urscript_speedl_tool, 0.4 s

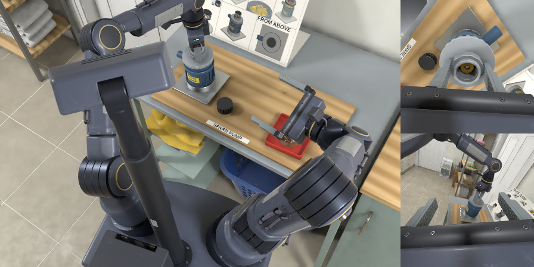R 101 882 681, -74 7 67, 59 -42 69, 110. L -95 1072 1040, 0 100 0, -13 0 99, 55. Camera 1244, -7 83 56, 100 8 0

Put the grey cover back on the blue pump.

speedl(in_tool([0.000, 0.000, 0.000, 0.00, 0.00, 0.00]), a=5) # right
rq_move(0) # right
speedl(in_tool([0.000, 0.000, 0.020, 0.00, 0.00, 0.00]), a=5) # left
rq_move(150) # left
